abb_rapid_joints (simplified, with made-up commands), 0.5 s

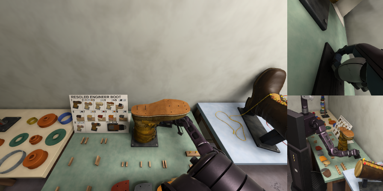R joints -5 36 15 71 -93 47 84, 432 -419 -1, 40 -14 -91, 72 67 21, 0, tips 28 66 80, 23 93 102, 5 34 54, -8 31 49, -18 31 46. Torso joints 633. Base. Camera 123 -45 683, 66 -38 -65, -50 -87 0
MoveAbsJ [-5.2,36.2,15.3,71.4,-93.3,47.4,83.8], v10, fine, tool0;
g_MoveTo 0.0;
Set_thumb [28.0,65.6,79.6];
Set_index [23.4,92.8,101.8];
Set_middle [4.6,33.5,54.0];
Set_ring [-8.3,31.4,49.2];
Set_little [-18.1,31.1,45.8];
Set_torso [632.9];
Set_base [0.0,0.0,0.0];

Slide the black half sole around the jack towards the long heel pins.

MoveAbsJ [-0.3,38.0,14.4,64.6,-91.6,50.1,80.4], v60, fine, tool0;
Set_thumb [28.0,66.2,80.0];
Set_index [23.8,83.2,104.7];
Set_middle [4.7,32.8,54.3];
Set_ring [-8.3,31.5,48.9];
Set_little [-17.9,31.1,45.8];
